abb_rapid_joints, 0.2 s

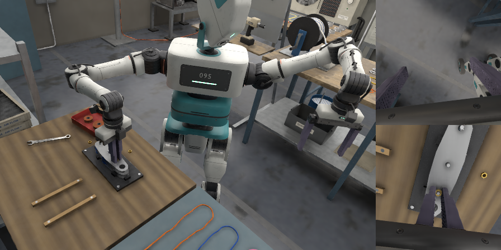R joints 75 62 -69 112 -94 100 169, 420 -294 71, 0 0 -100, -87 50 0, 12. L joints -12 125 18 96 124 -90 16, 399 429 242, 0 0 -100, 0 -100 0, 128. Torso joints 371. Base. Camera 1155 -7 845, -79 -3 -61, -11 99 9
T_ROB_R: MoveAbsJ [75.1,61.6,-69.2,112.5,-93.9,99.6,169.1], vmax, fine, tool0;
T_ROB_R: g_MoveTo 12.0;
T_ROB_L: MoveAbsJ [-11.5,124.6,18.2,96.3,124.0,-90.0,15.6], vmax, fine, tool0;
T_ROB_L: g_MoveTo 128.0;
Set_torso [370.9];
Set_base [0.0,0.0,0.0];

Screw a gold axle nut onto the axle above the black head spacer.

T_ROB_R: MoveAbsJ [75.1,61.5,-69.1,112.5,-93.9,99.6,168.9], vmax, fine, tool0;
T_ROB_R: g_MoveTo 22.4;
Set_base [0.1,0.1,0.0];
